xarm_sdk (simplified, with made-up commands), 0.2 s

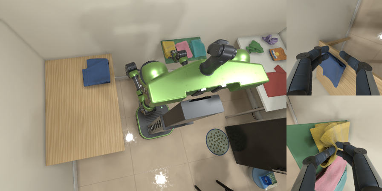R 560 -198 181, 78 -3 -62, 62 -2 78, 0, tips 0 -5 142, 12 11 146, -12 9 145. L 429 289 212, 61 8 -79, -78 -11 -61, 26, tips 0 22 146, 12 -21 146, -12 -21 146. Base. Camera -198 396 1524, 26 -14 -95, -21 -97 9
right.set_servo_cartesian([560.4, -198.3, 181.4, 128.3, 0.1, 88.1])
right.set_gripper_position(0)
right.move_thumb(0.0, -5.3, 142.4)
right.move_index(11.5, 11.0, 145.9)
right.move_middle(-11.5, 9.3, 145.5)
left.set_servo_cartesian([429.3, 289.2, 212.0, -142.2, -0.1, -82.0])
left.set_gripper_position(176)
left.move_thumb(0.0, 22.1, 145.8)
left.move_index(11.5, -21.0, 146.4)
left.move_middle(-11.5, -21.1, 146.5)
base.move(0.0, 0.0, 0.0)

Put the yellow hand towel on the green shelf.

right.set_servo_cartesian([559.1, -198.4, 182.7, 128.3, 0.1, 88.1])
right.set_gripper_position(128)
right.move_thumb(0.0, -23.3, 145.4)
right.move_index(11.5, 23.0, 146.9)
right.move_middle(-11.5, 22.3, 146.5)
left.set_servo_cartesian([429.4, 289.2, 211.9, -142.2, -0.2, -82.0])
left.set_gripper_position(175)
left.move_thumb(0.0, 22.8, 145.5)
left.move_index(11.5, -21.7, 146.6)
left.move_middle(-11.5, -21.5, 146.7)
